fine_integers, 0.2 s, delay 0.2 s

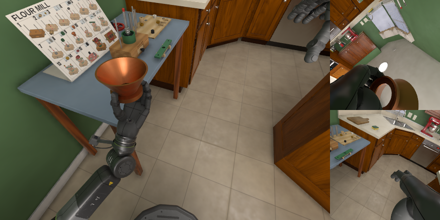R 449 -236 1132, 7 25 -97, 97 -26 0, 96, tips 15 -36 107, 21 130 107, 4 130 108, -12 131 104, -30 124 85. L 411 125 1021, 11 -2 99, -95 31 11, 66, tips 16 -7 124, 21 -88 125, 4 -86 125, -13 -83 121, -28 -85 109. Base. Head 4 45. Camera 132 4 1292, 62 4 -79, 6 -100 -1
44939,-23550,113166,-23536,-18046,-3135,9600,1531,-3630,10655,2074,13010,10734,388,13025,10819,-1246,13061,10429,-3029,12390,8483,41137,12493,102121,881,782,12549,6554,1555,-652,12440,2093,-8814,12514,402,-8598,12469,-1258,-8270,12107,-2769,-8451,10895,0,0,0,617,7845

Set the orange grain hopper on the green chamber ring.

44949,-23621,113144,-23522,-18041,-3153,9600,1456,-3599,10632,2067,13014,10727,371,12978,10828,-1233,13127,10487,-3047,12500,8336,43229,3988,103351,176,127,12279,5060,1534,-2748,12321,2031,-7594,12516,417,-8057,12514,-1190,-7997,12110,-2779,-8482,10888,5,4,2,620,7847
